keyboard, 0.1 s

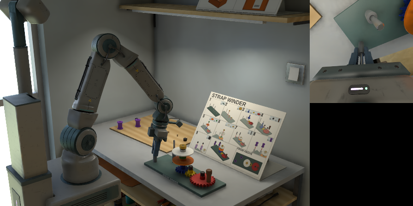R -6 730 1577, -17 98 -5, 28 0 -96, 16. Base. Camera 793, 0 30 95, 100 1 0

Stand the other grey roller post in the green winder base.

> x5
